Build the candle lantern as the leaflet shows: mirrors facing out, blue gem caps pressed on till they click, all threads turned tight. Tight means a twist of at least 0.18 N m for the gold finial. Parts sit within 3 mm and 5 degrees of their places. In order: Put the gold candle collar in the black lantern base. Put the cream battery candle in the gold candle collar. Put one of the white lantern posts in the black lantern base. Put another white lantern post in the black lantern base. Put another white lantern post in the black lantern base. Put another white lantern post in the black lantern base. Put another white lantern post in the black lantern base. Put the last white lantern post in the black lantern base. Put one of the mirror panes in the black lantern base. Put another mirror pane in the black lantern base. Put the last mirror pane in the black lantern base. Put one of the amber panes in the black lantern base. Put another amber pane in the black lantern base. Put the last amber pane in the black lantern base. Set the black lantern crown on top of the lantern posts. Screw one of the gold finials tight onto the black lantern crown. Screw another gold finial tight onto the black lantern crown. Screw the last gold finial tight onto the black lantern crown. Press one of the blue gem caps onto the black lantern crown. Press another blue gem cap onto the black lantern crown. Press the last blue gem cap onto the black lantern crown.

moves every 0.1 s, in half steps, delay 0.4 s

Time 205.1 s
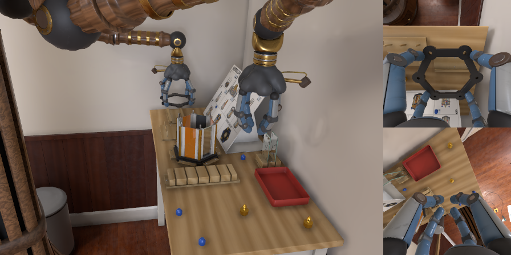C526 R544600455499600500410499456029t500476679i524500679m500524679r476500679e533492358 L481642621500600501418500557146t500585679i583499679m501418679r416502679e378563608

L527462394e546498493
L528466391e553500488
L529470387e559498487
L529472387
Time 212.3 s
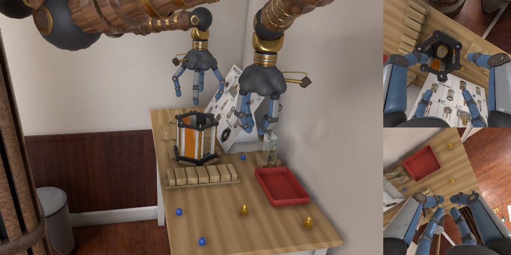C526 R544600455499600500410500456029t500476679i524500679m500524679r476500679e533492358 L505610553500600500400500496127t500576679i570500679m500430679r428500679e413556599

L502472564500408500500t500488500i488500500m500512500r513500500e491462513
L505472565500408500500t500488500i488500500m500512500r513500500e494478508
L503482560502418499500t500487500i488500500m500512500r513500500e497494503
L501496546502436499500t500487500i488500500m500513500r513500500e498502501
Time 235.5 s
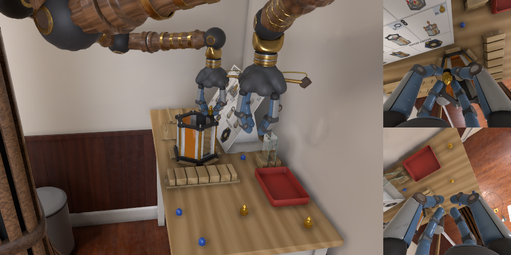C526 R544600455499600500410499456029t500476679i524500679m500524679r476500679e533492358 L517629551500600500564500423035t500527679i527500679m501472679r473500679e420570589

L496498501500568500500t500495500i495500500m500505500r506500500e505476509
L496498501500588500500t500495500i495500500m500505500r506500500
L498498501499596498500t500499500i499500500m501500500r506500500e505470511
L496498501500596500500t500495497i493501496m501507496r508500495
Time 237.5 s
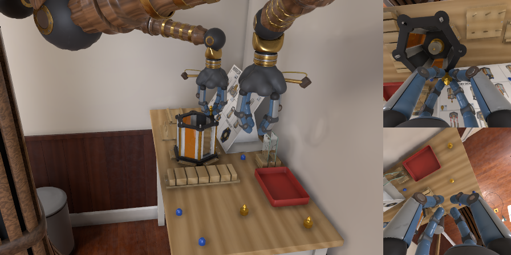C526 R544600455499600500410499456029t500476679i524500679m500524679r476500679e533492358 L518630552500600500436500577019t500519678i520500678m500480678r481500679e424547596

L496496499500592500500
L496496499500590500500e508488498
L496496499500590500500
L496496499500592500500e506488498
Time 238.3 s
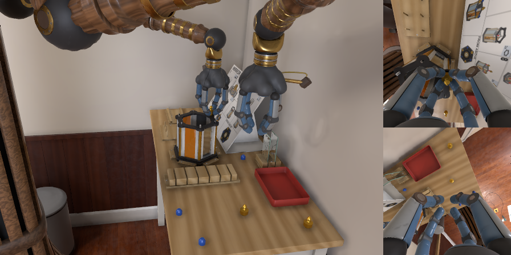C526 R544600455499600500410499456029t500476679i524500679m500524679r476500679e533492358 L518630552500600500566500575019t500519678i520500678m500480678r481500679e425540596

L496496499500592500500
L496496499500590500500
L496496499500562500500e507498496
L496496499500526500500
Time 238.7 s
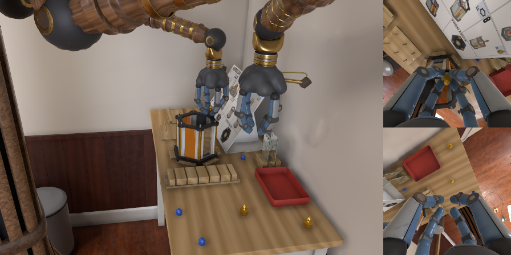C526 R544600455499600500410499456029t500476679i524500679m500524679r476500679e533492358 L518630551500600500599500514019t500519678i520500678m500480678r481500678e426537596

Lm498517491
hold
Lt500489494i484500491m498515492r517500490
L496496499498498501500t500495498i493500497m499507497r508500496
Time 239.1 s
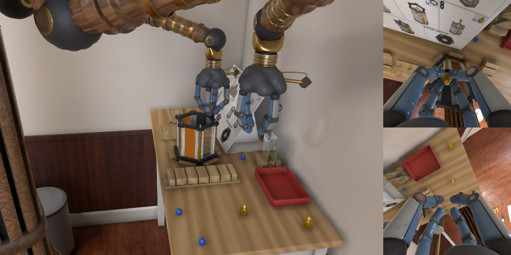C526 R544600455499600500410499456029t500476679i524500679m500524679r476500679e533492358 L518630551500600500595500467019t500519678i520500678m500480678r481500678e426536596

L496496499500496500500t500501500i501500500m501500500r499500500
L496496499500492500500m500499500
L496496501500490500500t500501500i501500500m500498500r498500500
L496496501500478500500t500502499i501500499m499498499
L496498501500460500500t500503499i503499499m500496499r496500499e505502496
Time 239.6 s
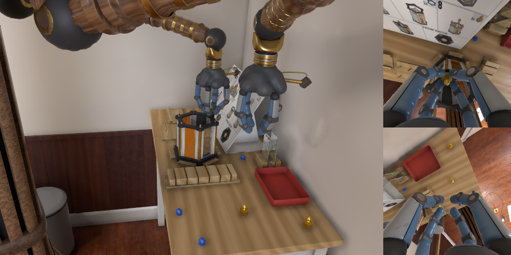C526 R544600455499600500410499456029t500476679i524500679m500524679r476500679e533492358 L518630551500600500595500468021t500520679i521501679m500479679r480500679e426536596

L498498501500438500500t500505500i505499500m500495500r495500500
L498496501499418498500m500496501r495500500
L498498501499408498500e501512498
L496500501500406500500i501500500
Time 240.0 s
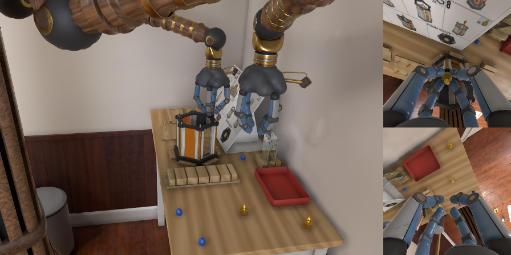C526 R544600455499600500410499456029t500476679i524500679m500524679r476500679e533492358 L517630551499600500599501487026t500523678i523501678m500477678r478500679e426536596

L498498501500406500500e505514494
L498498501500406500500
L496498501500406500500e501510498
L496500499500408500500
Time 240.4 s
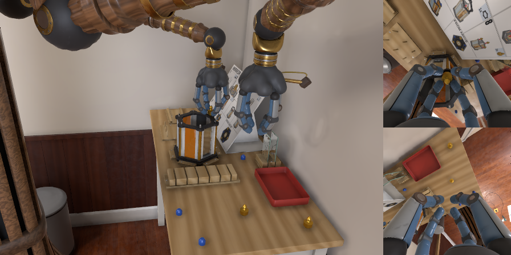C526 R544600455499600500410500456029t500476679i524500679m500524679r476500679e533492358 L518629551500600500585500552034t500527679i527500679m500473679r473500679e425539596

L498498499500408500500
L498498501500406500500e503516495
L496498501500406500500
L496498501500406500500e501514496
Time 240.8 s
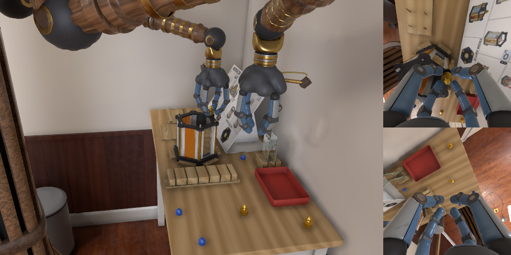C526 R544600455499600500410499456029t500476679i524500679m500524679r476500679e533492358 L518629551500600500529500596034t500527679i527500679m500473679r473500679e425541596

L496500501500406500500
L498498501500406500500e501516496
L498500499500406500500
L498498499500408500500e502520493
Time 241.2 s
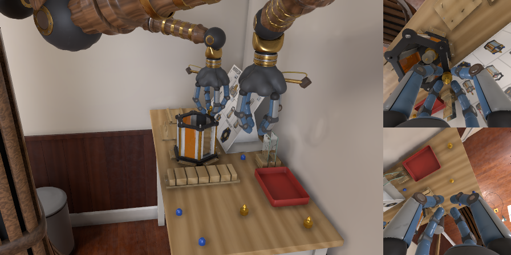C526 R544600455499600500410499456029t500476679i524500679m500524679r476500679e533492358 L518629551500600500457500590034t500527679i527500679m500473679r473500679e424545596

L496498501500408500500
L498498501499406498500e500520494
L498500499499406498500
L496498501500406500500e502520493
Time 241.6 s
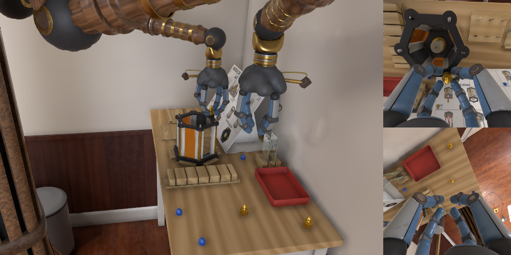C526 R544600455499600500410499456029t500476679i524500679m500524679r476500679e533492358 L518629551500600500408500539034t500527679i527500679m500473679r473500679e424549595

L496498501500406500500
L498498499500406500500e502522491
L498500499500406500500
L496500501500408500500e499526490
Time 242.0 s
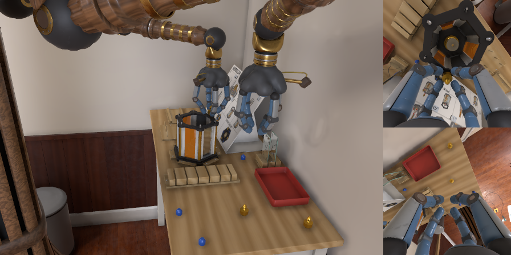C526 R544600455499600500410499456029t500476679i524500679m500524679r476500679e533492358 L518629552500600500406500467034t500527679i527500679m500473679r473500679e423553594

L496498501499408498500
L498498501500406500500e501524489
L498500499500406500500
L498498501502406499500e500526487
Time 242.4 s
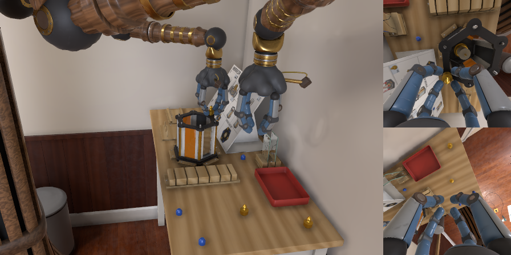C526 R544600455499600500410499456029t500476679i524500679m500524679r476500679e533492358 L518629551499600500452500412034t500527679i527500679m500473679r473500679e422559593

L496498499500406500500
L496498499500410500500e500528485
L496500499500440500500
L498498501502478499500
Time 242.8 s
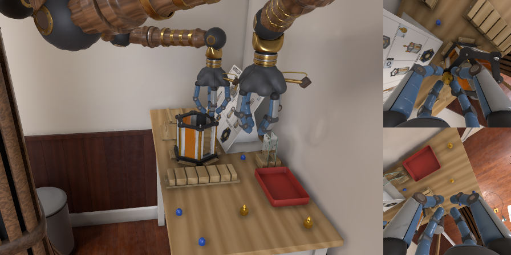C526 R544600455499600500410499456029t500476679i524500679m500524679r476500679e533492358 L518629551500600500523500403034t500527679i527500679m500473679r473500679e421565591

hold
hold
L496500501500504500500t500498500i499500500m500501500r501500500
L496498501500510500500t500495500i496500500m500505500r504500500
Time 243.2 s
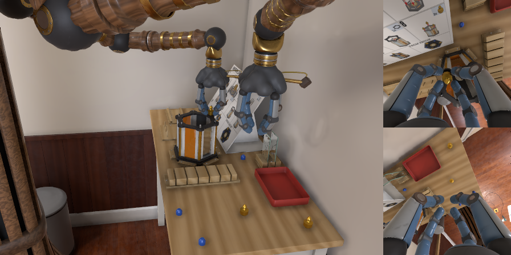C526 R544600455499600500410500456029t500476679i524500679m500524679r476500679e533492358 L518629551499600500564500423034t500527679i527500679m500473679r473500679e421569589

L496498501499526498500t500495500
L498498499499544498500t500495500i495500500m500505500r505500500e504482507
L498498501500568500500t500495500i495500500m500505500r505500500
L498498501500588500500t500495500i495500500m500505500r505500500e509472508
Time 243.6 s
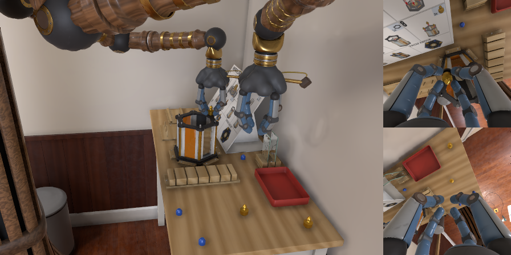C526 R544600455499600500410499456029t500476679i524500679m500524679r476500679e533492358 L518629552499600500561501421031t500525679i527500679m500474679r474500679e421569589

L496498501500596500500t500500499i495500500m500500499r501500500
L496498501500596500500t500496498i496500498m500506497r505500498e507470508
L496500501500594500500t500491495i489500494m500513493r512500494
L496498501500596500500t500486493i483500489m500520489r518500489e508472506
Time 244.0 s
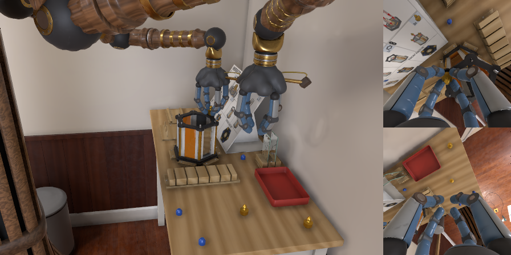C526 R544600455499600500410499456029t500476679i524500679m500524679r476500679e533492358 L518629551500600500515500401023t500520680i522500679m500478680r478500679e421564591

L496498501500596500500t500485492i482500489m500520489r520499489
L498498501500594500500i482500489r518500489e509476503
L498496501500594500500t500487493r518500490
L498496501500596500500e509474503
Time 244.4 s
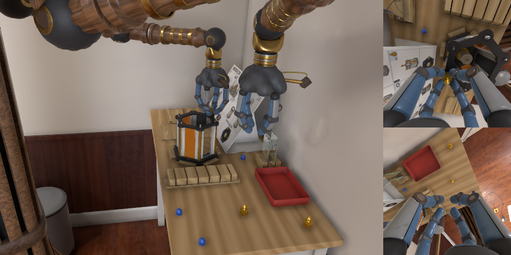C526 R544600455499600500410499456029t500476679i524500679m500524679r476500679e533492358 L518629551500600501443500418021t500520679i520500679m500479679r480500679e422558593

L498496501500596500500
L498496501500594500500e507476502
L498496501500592500500
L498496501500590500500
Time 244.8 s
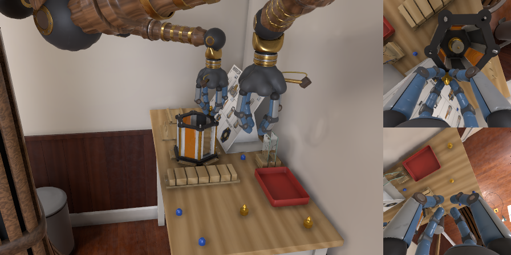C526 R544600455499600500410499456029t500476679i524500679m500524679r476500679e533492358 L517630551500600501403500477020t500519679i520500678m500480679r480500678e423552595

L498496501500590500500e506482500
L498496499500592500500
L498496499500592500500
L498496499500592500500e506484500
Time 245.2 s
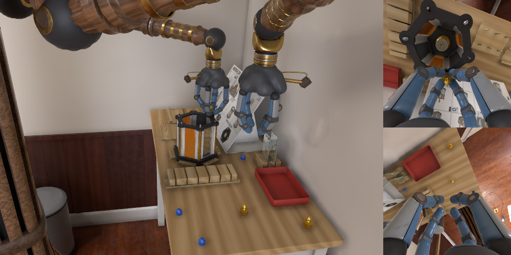C526 R544600455499600500410499456029t500476679i524500679m500524679r476500679e533492358 L518630552500600500412500547020t500519679i520500678m500480679r480500678e423548595

L498496499500592500500
L498496499500590500500e504482501
L498496499499590498500
L498496499500592500500
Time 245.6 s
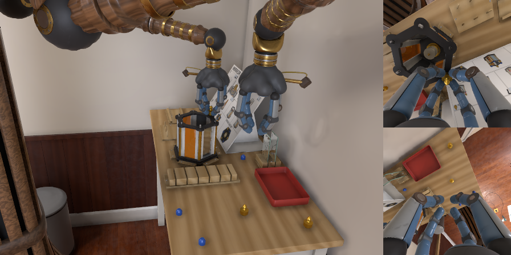C526 R544600455499600500410499456029t500476679i524500679m500524679r476500679e533492358 L518630552500600500465500594020t500519679i520500678m500480679r480500678e424544596

L496496499500592500500e506486498
L496496499500590500500
L496496499500590500500
L496496499500592500500e504490499
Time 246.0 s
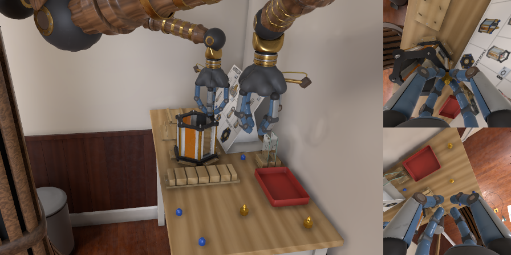C526 R544600455499600500410499456029t500476679i524500679m500524679r476500679e533492358 L518630552500600500534500594020t500519679i520500678m500480678r480500678e425541596

L496496499500592500500
L496496499500590500500e509492495
L496496499500590500500
L496496499500592500500e504490499
